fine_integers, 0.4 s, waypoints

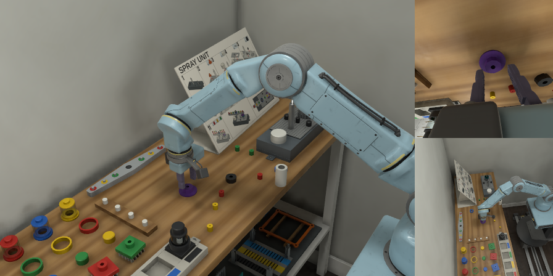R 667 106 39, 1 -1 -100, 0 -100 1, 39. Base. Camera -19 835 807, 53 -66 -53, -79 -61 -4
66650,10558,3932,31324,-12,127,3909,0,0,0

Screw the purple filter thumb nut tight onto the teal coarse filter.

66588,10436,1910,31323,-19,118,3909,-2,-8,-1
